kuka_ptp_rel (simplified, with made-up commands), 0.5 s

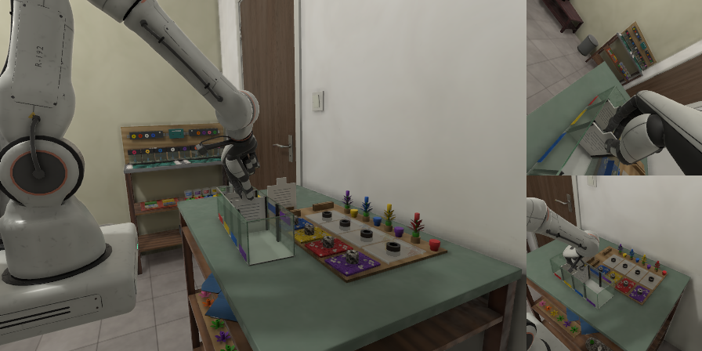R joints -8 3 131 52 49 -151, 502 200 134, 33 5 -94, -2 100 5, 7, tips 21 52 176, 34 80 178, 9 79 178, -15 61 80, -31 59 72. Torso joints 515. Base. Camera 229 -618 353, 37 91 -19, 92 -38 -4

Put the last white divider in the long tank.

GRIP(14.8)
SET_thumb({thumb_x -0.1, thumb_y 1.1, thumb_z -0.1})
SET_middle({middle_x 0.0, middle_y 0.9, middle_z -0.1})
SET_ring({ring_x 0.2, ring_y -2.0, ring_z 7.7})
SET_little({little_x 0.8, little_y -2.6, little_z 8.8})
